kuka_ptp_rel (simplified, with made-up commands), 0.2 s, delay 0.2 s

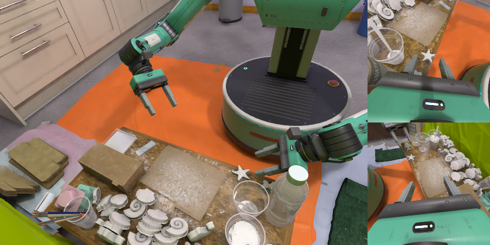R joints 6 46 -4 109 -94 67 -63, 553 -304 498, 40 70 -59, 92 -32 25, 78. L joints 18 16 -27 98 59 -70 133, 566 22 391, 20 -75 -63, -97 -26 0, 58. Torso joints 237. Camera 977 50 963, -59 -39 -71, -46 88 -11

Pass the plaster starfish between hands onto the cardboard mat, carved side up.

R: PTP_REL {A1 2.28, A2 -1.20, A3 -2.61, A4 -0.78, A5 -1.20, A6 0.39, A7 -2.71}
L: PTP_REL {A1 -0.20, A2 -0.06, A3 -0.07, A4 0.19, A5 -0.67, A6 0.37, A7 0.30}
